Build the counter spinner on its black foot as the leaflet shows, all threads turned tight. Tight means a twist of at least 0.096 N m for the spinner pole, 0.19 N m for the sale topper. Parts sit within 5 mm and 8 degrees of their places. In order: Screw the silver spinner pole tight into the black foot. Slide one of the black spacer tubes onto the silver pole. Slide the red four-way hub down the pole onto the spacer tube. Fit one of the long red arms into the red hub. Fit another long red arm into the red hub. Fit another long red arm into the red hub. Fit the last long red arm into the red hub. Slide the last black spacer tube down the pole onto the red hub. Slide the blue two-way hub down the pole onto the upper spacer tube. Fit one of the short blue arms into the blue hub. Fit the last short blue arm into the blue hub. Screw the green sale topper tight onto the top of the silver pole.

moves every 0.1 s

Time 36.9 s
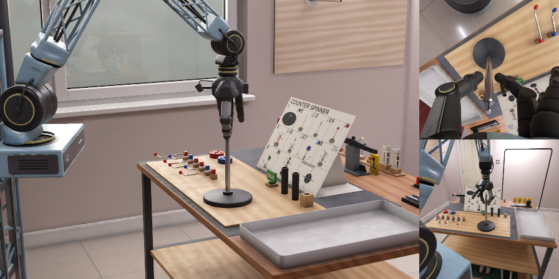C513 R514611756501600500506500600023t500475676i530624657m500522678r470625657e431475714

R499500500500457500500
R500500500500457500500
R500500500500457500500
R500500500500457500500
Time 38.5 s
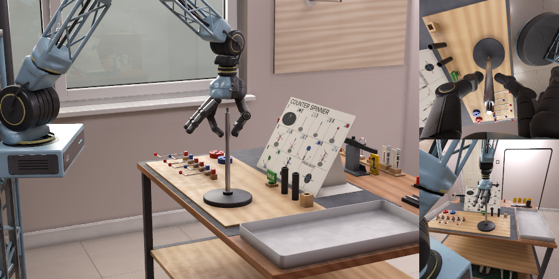C513 R514611756500600500401500484022t500476676i530624657m500521678r470625657e439483692

R500500500501501500500t500505500
Rt500505500m500495500
R500500500500500500500t500505500m500495500
Rt500502500m500499500
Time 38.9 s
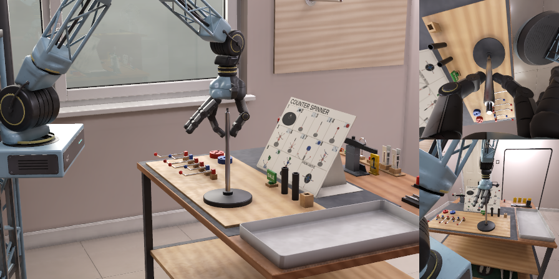C513 R514611756500600500401500484013t500481676i530624657m500517679r470625657e439483692

R500500500500503500500t500504498i500498502m500494497r500499501
R500500500500518500500t500508496i500494505m500487494r500495504
R499500500500534500500t500511495i500493506m500482492r500491507
R499500500500542500500i500492506r500492506
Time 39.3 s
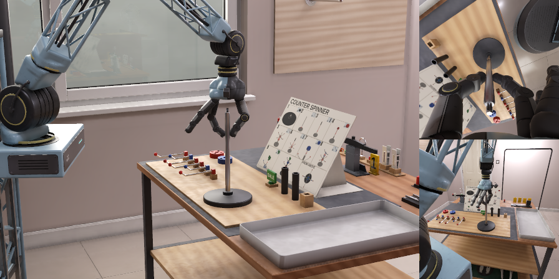C513 R514611756500600500402500519010t500482675i530619662m500516677r470618663e437481695

R500499500500544500500i500492506r500492506
R500499500500544500500i500492506r500492505
R500499500500543500500i500492505r500492505
R500499500500543500500i500492505r500492505
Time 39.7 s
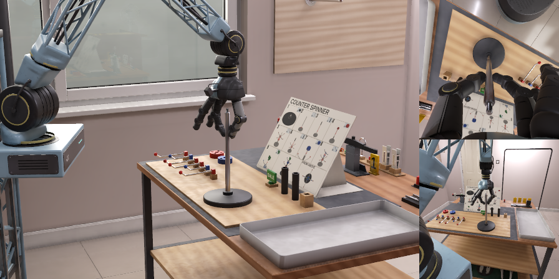C513 R514612756501600501434500575010t500482675i530609669m500516677r470608669e434478703

R500500500499543500500i500492505r500492505
R500500500499543500500i500492505r500492505
R500499500500543500500i500492504r500491504
R500499500500543500500
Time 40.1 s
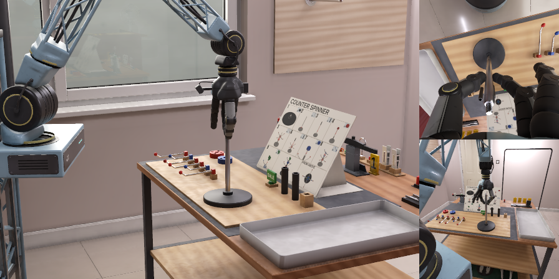C513 R514612756500600500494500600010t500482675i530599674m500516677r470598675e431476711

R500500501500544500500i500495502r500495502
R500500501500544500500
R500499500500543500500i500497501m500484494
R500499500499543500500
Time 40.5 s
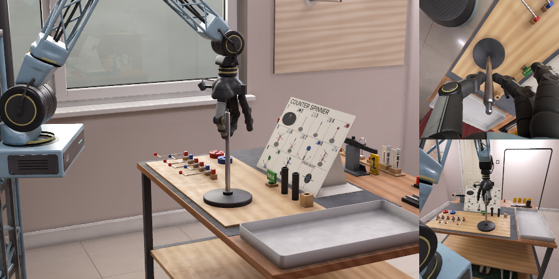C513 R514612756500600501557499582010t500482675i530595676m500515677r470595676e429474717

R500500500499543500500
R500500500500543500500
R500500500500543499500
R500500500500543500500
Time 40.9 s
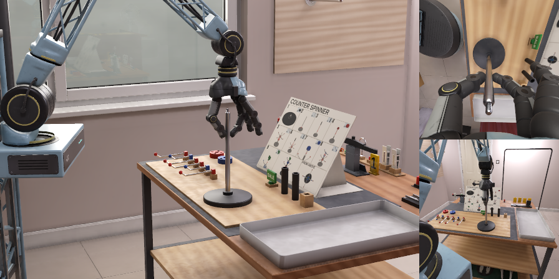C513 R514612756501600500595499531010t500482675i530594676m500515677r470595676e428473723

R500500500500543500500
R500500500500544500500
R500500500500544500500
R500500500500543500500
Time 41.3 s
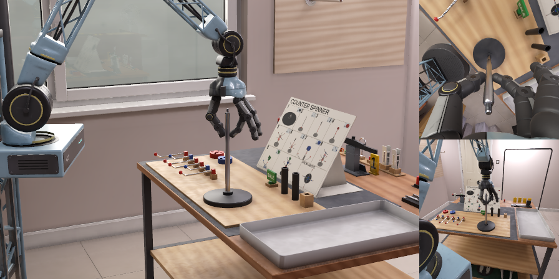C513 R514612756500600501594500466010t500482675i530594676m500515678r470595676e426473728

R500500500500543500500
R500500500500543500500
R500500500499543500500
R500500500499543500500e498500509
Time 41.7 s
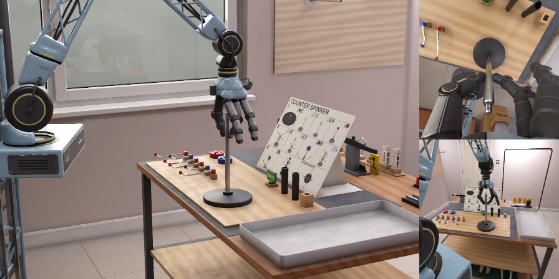C513 R514612756500600500554500416010t500482675i530594676m500515678r470595676e425473734

R501500500500543500500
R501500500500544500500
R500500500500544499500
R500500500500543499500
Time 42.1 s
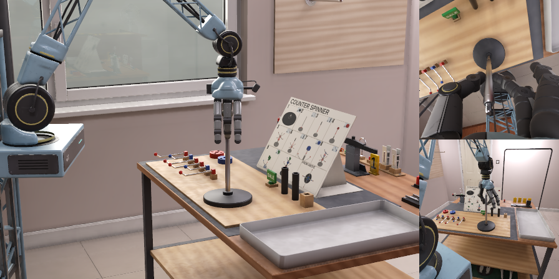C513 R514612756501600500491500400010t500482675i530594676m500515678r470595676e423473738

R500500500500540500500t500508497m500488495
R501500500500525500500t500503499m500496499
R501499500500509500500t500499500m500501500
hold
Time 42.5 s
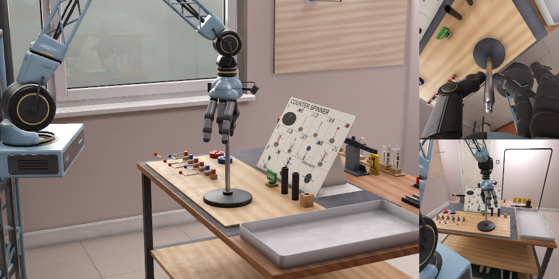C513 R514612756501600500461501408013t500481676i530594676m500517678r470595676e423473741

R500500499500496500500t500499500
R500500499500481500500t500499500m500500499
R500500499500465500500t500497500i500502499m500503500r500502499
R500500500500457500500t500495500m500505500
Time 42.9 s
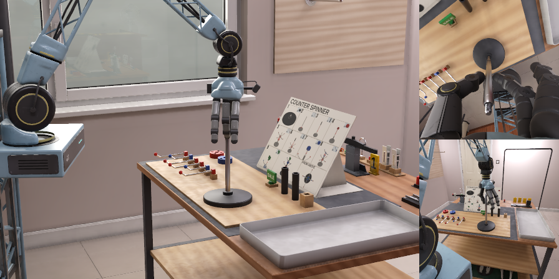C513 R514612756501600500495500400017t500478676i530595676m500519678r470596676e423473739

R500500500500456500500m500504500
R500500500500457500500t500498500i500508497r500507496
R500500500500457500500i500515492m500501500r500515492
R500500500500457500500i500517490r500517490
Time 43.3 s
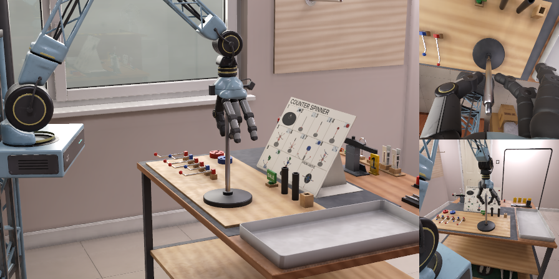C513 R514612756501600500557499418023t500475676i530606671m500522678r470606670e424473734

R500500500500457500500i500516489r500518488
R500500500500457501500i500513490r500514490
R500500500500456501500i500510492
R500500500500456500500i500507495r500505496
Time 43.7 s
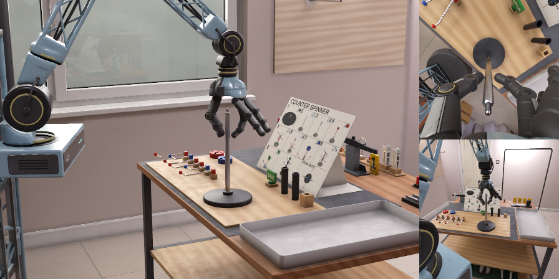C513 R514612756501600500596499471023t500475676i530622659m500522678r470623659e426473729

R500500500500457500500r500502498
R500500500501457500500
R500500500501457500500
R500500499500457500500
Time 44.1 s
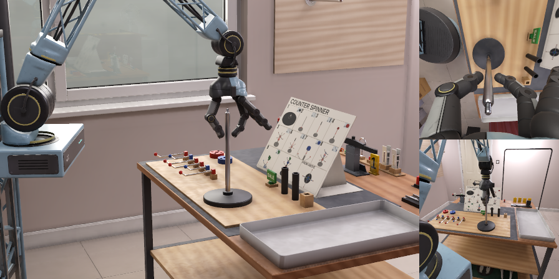C513 R514612756501600500594499535023t500475676i530625657m500522678r470624657e427473724

R500500500500457500500
R500500500500457500500
R500500500500457500500
R499500500500457500500
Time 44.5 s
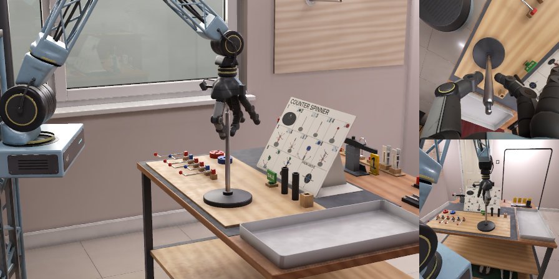C513 R514612757501600500552499585023t500475676i530624657m500522678r470624657e429474718

R500500500500457501500
R500500500500457501500
R500500500500457500500e506504483
R499500500500457500500
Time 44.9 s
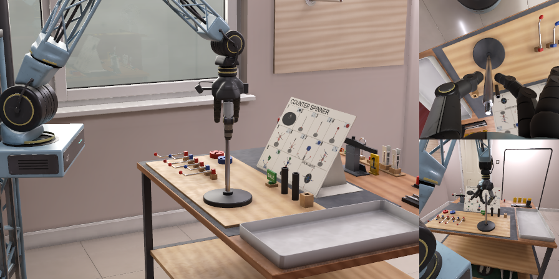C513 R514612757501600500489500599023t500475676i530624657m500522678r470624657e431475712

R499500500500457500500
R500500500500457500500
R500500500500457500500
R500500500500457500500
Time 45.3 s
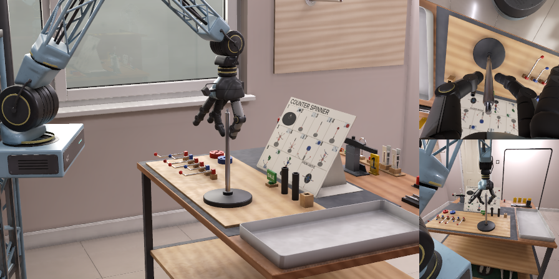C513 R514612756501600500431501572023t500475676i530624657m500522678r470624657e434477705

R500500500500457500500
R500500500500457500500
R500500499500457500500
R500500500500457500500
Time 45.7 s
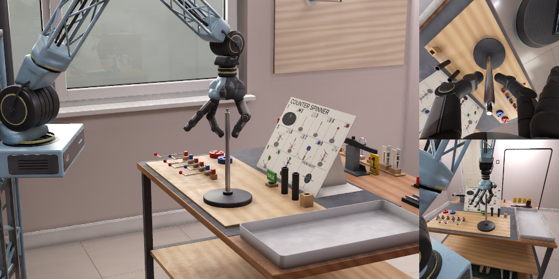C513 R514612756501600500401501515023t500475676i530624657m500522678r470624657e436480698

R499500500500460500500
R499500500500475500500
R500500500500491500500
hold
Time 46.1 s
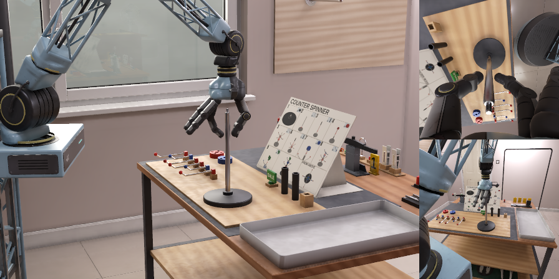C513 R514612756501600500401501484023t500475676i530624657m500522678r470624657e438482693

hold
R500500499501501501500t500501500m500499500
Rt500505500m500496500
hold
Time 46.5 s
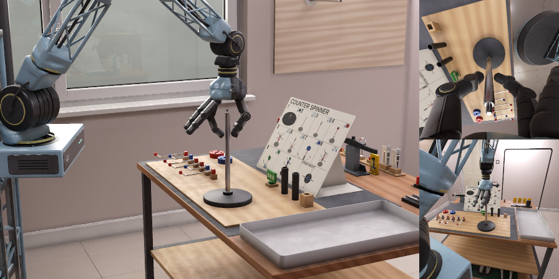C513 R514612756500600501401500484019t500478676i530624657m500520678r470624657e438483692

Rt500505500m500496500
Rt500505500m500496500
R500500500500503500500t500505500m500496500
R500500500500518500500t500503499m500495499
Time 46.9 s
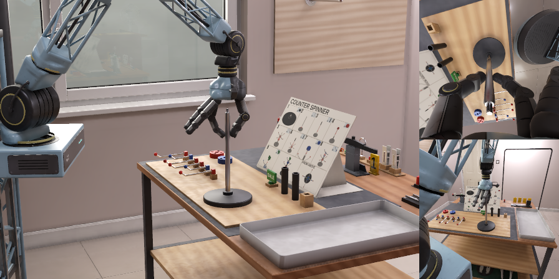C513 R514612756500600501401500490013t500481676i530624657m500517678r470624657e438482692

R500500500500535500500t500511495i500497503m500483492r500495505
R500500500499542500500t500519491i500493506m500471485r500493506
R500500500499543500500t500521490i500491507m500468483r500493506
R500499500500543500500t500521490i500490508m500468483r500490508
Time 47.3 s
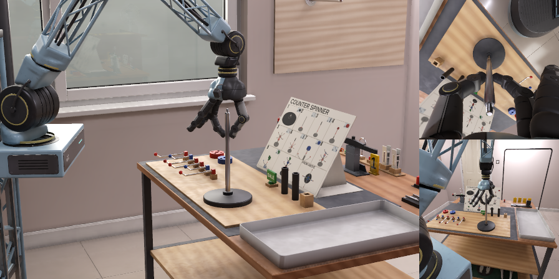C513 R514612756500600500413500550009t500483675i530614666m500515677r470615665e436479700

R499499500500544500500i500493505r500494505
R500499500500544500500t500521490i500497502m500468484r500495503
R500499501500543500500i500498501
R499499501500543500500i500497502r500496502
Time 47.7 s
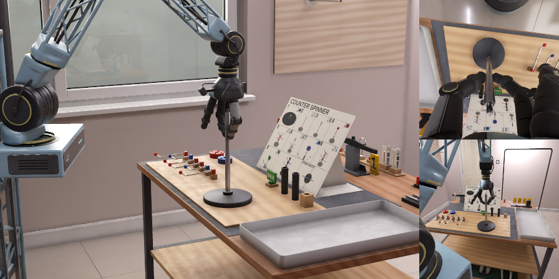C513 R514612756500600501462500593009t500483675i530609670m500515677r470608670e433476708

R500499500499543500500i500496503r500494504
R500499500499543500500i500495503r500493504
R500499501500543500500i500499501
R500499501500543500500
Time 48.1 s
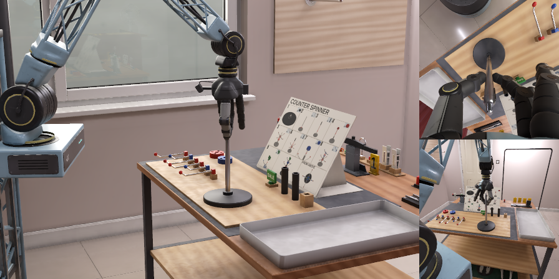C513 R514612756500600501527499596009t500483675i530605672m500515677r470601674e431475714

R500499501500543500500i500500499r500497501
R500499501500543500500i500501499r500497501
R500500500500543500500i500499500r500497501
R500500501499543500500i500496502r500496502
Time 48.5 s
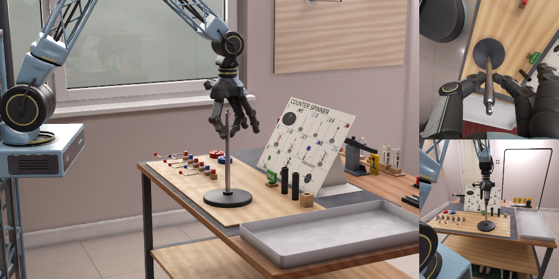C513 R514612756500600501580499560009t500483675i530605672m500515677r470597675e429474720

R500499501499544500500
R500500500500544500500i500495503
R500500500500543500500i500496502e497499508
R501499500500543500500
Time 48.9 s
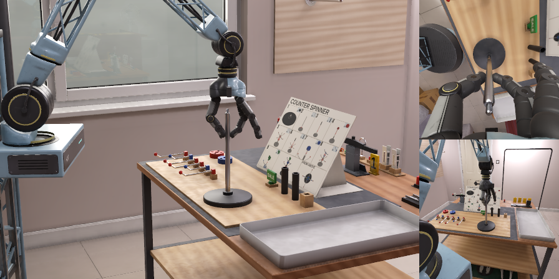C513 R514612756500600500600500498009t500483675i530599675m500515677r470595677e427473725

R501499500500543500500
R501500501500543500500i500498501
R501500500500543500500
R501499500499543500500
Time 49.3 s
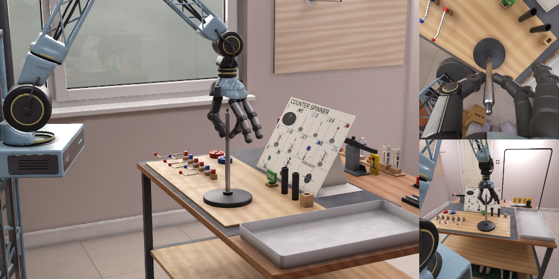C513 R514612756500600501578500438009t500482675i530597676m500515677r470595677e426473730

R501499500499544500500
R501500500500544500500
R501500500500543499500
R501499500500543499500
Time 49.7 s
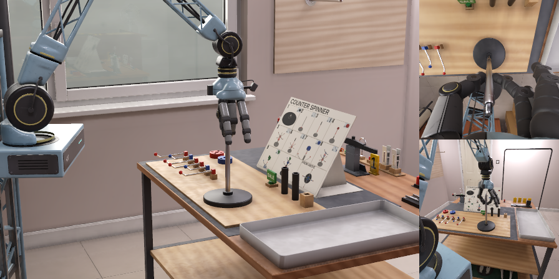C513 R514612756501600500524500403009t500483675i530597676m500515677r470595677e424473736

R501499499500543500500
R501500499500544500500
R501500499500541500500t500516493m500476489
R500499499500526500500t500506498m500491497
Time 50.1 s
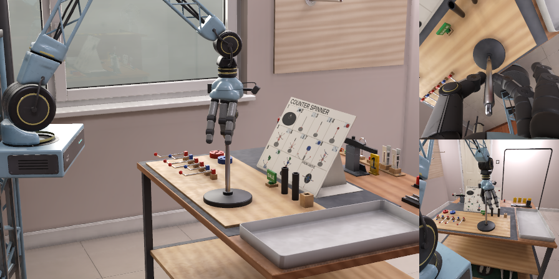C513 R514612756501600501464501407010t500483675i530597676m500515677r470595677e423473741

Rt500499500m500500501
R499500500m500501500
Rt500500499
Rt500500499m500501499
Rt500497499m500502499
Rt500493500i500509495m500507500r500510495
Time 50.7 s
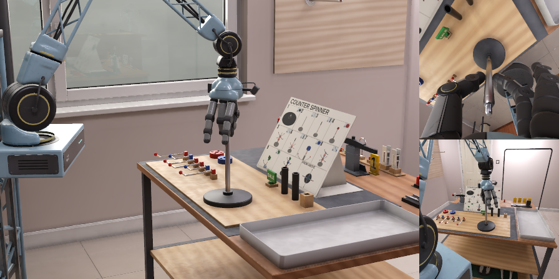C513 R514612756501600500461501408015t500480675i530597676m500518677r470595677e423473742

Rt500488500i500516490m500510500r500517491
Rt500490501i500516490m500510501r500522486
R508500497500499500500i500516489r500518487
R521500493500498500500i500513491
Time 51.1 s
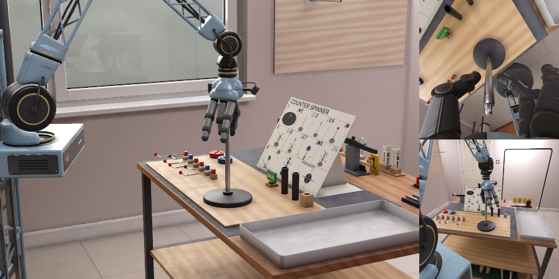C513 R515612756501600500462501408036t500469676i530614665m500528678r470616664e423474742

R528502496500488500500t500499500i500510492r500508494
R528504503500473500500
R527506510500465500500r500503497
R529509512500463500500
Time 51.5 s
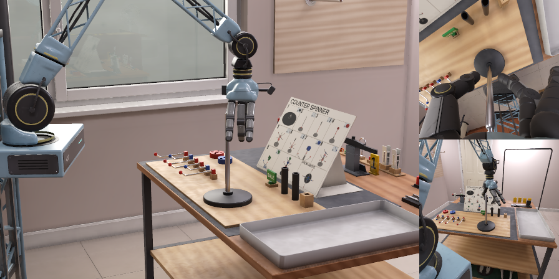C513 R527613757500600500495500400038t500468676i530624658m500529678r470624658e433479741

R532515513500465500500i500501499
R535520514501467499500
R538527516501469499500e538530497
R540532517500471499500e541535498
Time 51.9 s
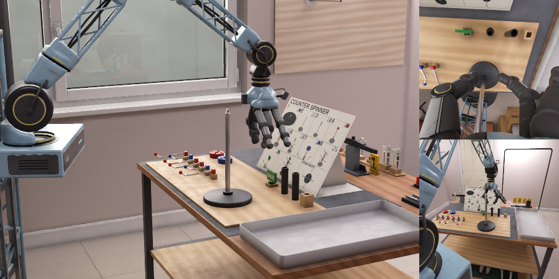C513 R542622763500600500545500410038t500468676i530625657m500529678r470624657e448490740

R541534518500472499500e540539500
R540533518501473499500e538541502
R533528514501478499500e530535502
R523520510501485499500e521525501
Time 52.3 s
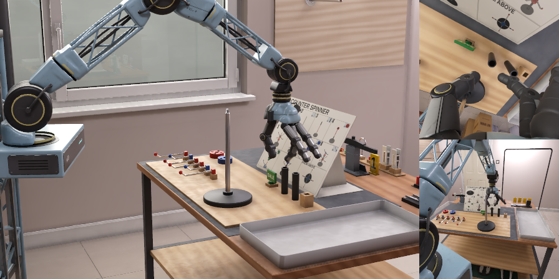C513 R559636770500600500576500434038t500468676i530625657m500529678r470624657e464507741

R512510506500492499500e510513500
R504503502500497499500e503504500
hold
hold
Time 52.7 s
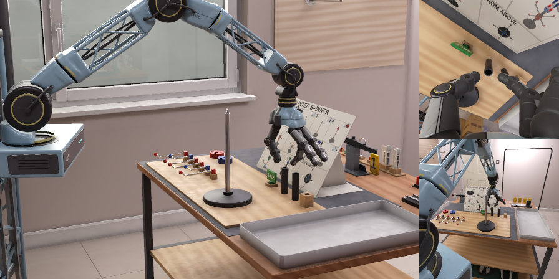C513 R562638771500600500580500441038t500468676i530625657m500529678r470624657e467511741

R500500500
R500505500
R500510500
R500518500
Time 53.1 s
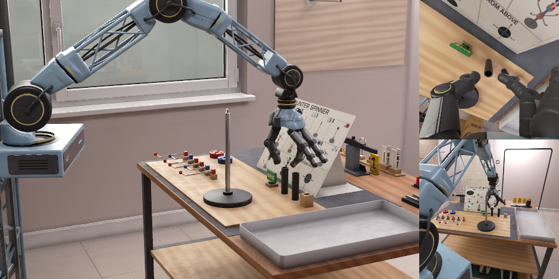C513 R562641771500600500580500440038t500468676i530625657m500529678r470624657e468512741

R500523500
R500520500
R499514499t500501500m500498500
Rt500505500m500495500
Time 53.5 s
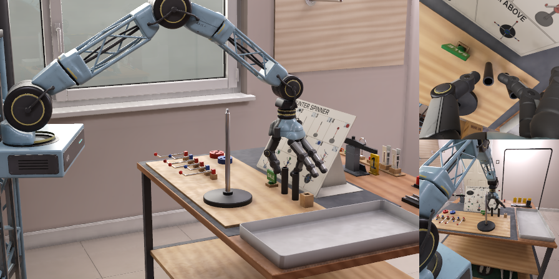C513 R562649771500600500580500440037t500468676i530625657m500529678r470624657e471516742

R500501500m500495500
R500500500t500505500m500495500
Rt500505500m500495500
Rt500505500m500495500
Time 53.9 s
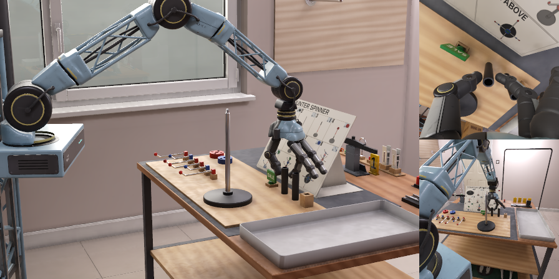C513 R562649771500600500580500440026t500474676i530625657m500523678r470624657e471516742

R500499500t500505500m500495500
R500496500t500505500m500495500
R500491500t500501500m500497499
R500485500t500504498i500496504m500491496r500497503
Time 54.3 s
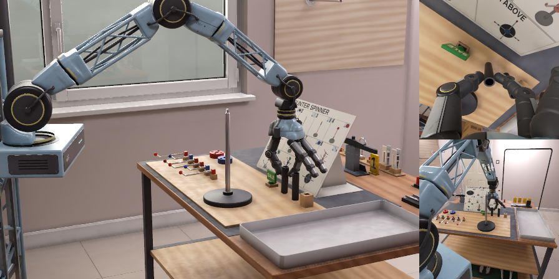C513 R562648771500600500580500440020t500477676i530625657m500520679r470624657e470515742

R500481500t500507497i500493506m500487494r500494505
R500483500t500508497i500493506m500487495r500493506
R500488500t500509497i500492506r500492506
Ri500492506r500492506
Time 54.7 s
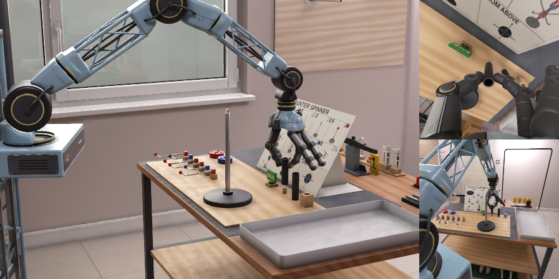C513 R562641771501600500580500440018t500477676i530617663m500519678r470617663e468512741

R500498500i500492506r500492506
Ri500492505r500492505
Ri500492505r500492505
R499499499i500492505r500492505
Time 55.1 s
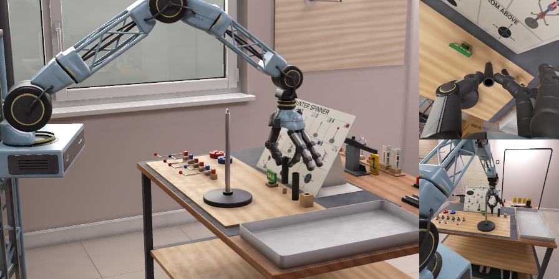C513 R562640771501600500580500440018t500477676i530607670m500519678r470608669e468512741

R496492499500496500500i500492505r500492505
R492482497500490500500i500494503r500492504
R485467495500483500500i500497501r500493503
R480455494500477500500
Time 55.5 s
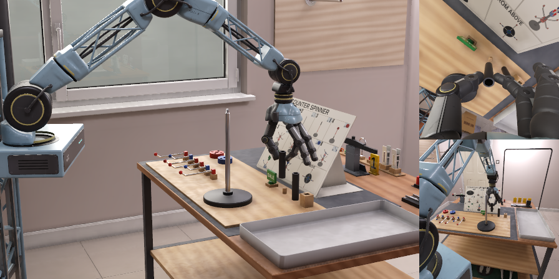C513 R559633770501600500588499452018t500477676i530599675m500519678r470598675e464505738

R478448493500474500500i500497501r500497502
R477447492500472501500
R477447492500472501500i500496502
R477447493500472501500
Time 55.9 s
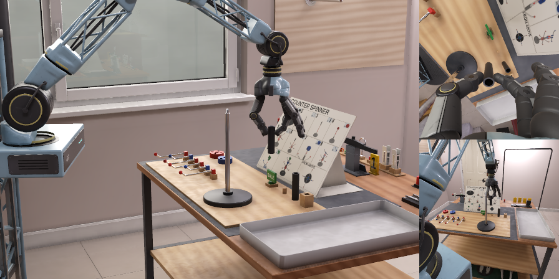C513 R549610767502600501600498491018t500478676i530596676m500519678r470595676e451490730

R477447493500472501500
R477447492500473501500
R477447492500473501500
R476448492500473501500
